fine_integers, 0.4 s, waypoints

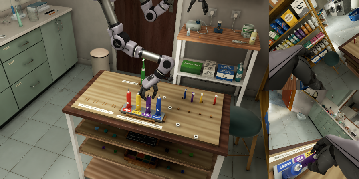R 392 -381 148, 1 0 -100, -82 -57 -1, 32, tips 15 23 124, 23 70 125, 5 70 126, -12 42 59, -27 38 54. L 521 278 461, 0 0 -100, -100 0 0, 96, tips 15 12 123, 26 -105 124, 5 -106 125, -16 -106 122, -40 -102 103. Base. Camera 679 -1402 953, -28 77 -58, 94 35 0
39233,-38142,14828,-27824,14505,-136,3203,1490,2296,12434,2253,6988,12534,500,7010,12565,-1158,4160,5940,-2722,3799,5429,52065,27817,46111,-22216,22209,-11,9600,1502,1197,12309,2592,-10543,12444,500,-10619,12530,-1612,-10633,12168,-3972,-10202,10318,0,0,0

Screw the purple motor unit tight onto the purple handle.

39077,-38016,14771,-31406,948,-122,3233,1461,2280,12429,2250,7061,12533,500,7055,12563,-1148,4005,6571,-2727,3770,5873,52010,27844,46088,-22218,22211,-1,9600,1500,1197,12309,2592,-10542,12444,500,-10619,12530,-1612,-10633,12168,-3972,-10202,10318,4,-1,0
